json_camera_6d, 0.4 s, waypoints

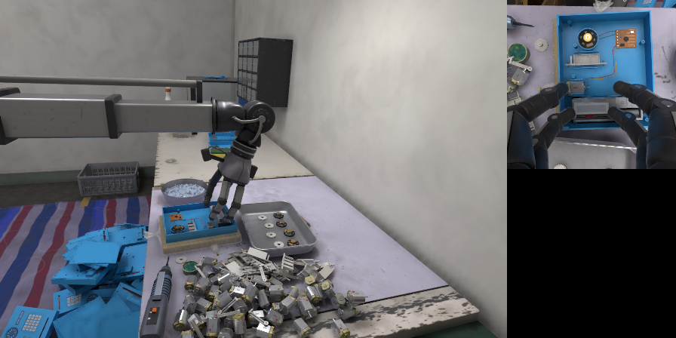R -90 100 715, -40 89 20, -33 -34 88, 52, tips 18 -34 147, 18 34 147, -18 28 148, -18 -29 149. Camera 415, 5 -93 -36
{"arm": {"position": [-0.090, 0.100, 0.715], "rotation": [-0.856, -0.288, -0.430, -0.326, -0.345, 0.880], "gripper": 0.052, "thumb": [0.018, -0.034, 0.147], "index": [0.018, 0.034, 0.147], "middle": [-0.018, 0.028, 0.148], "ring": [-0.018, -0.029, 0.149]}}

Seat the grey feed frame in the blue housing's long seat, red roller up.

{"arm": {"position": [-0.090, 0.100, 0.715], "rotation": [-0.856, -0.289, -0.430, -0.326, -0.344, 0.880], "gripper": 0.053, "thumb": [0.018, -0.034, 0.147], "index": [0.018, 0.034, 0.147], "middle": [-0.018, 0.040, 0.149], "ring": [-0.018, -0.035, 0.149]}}
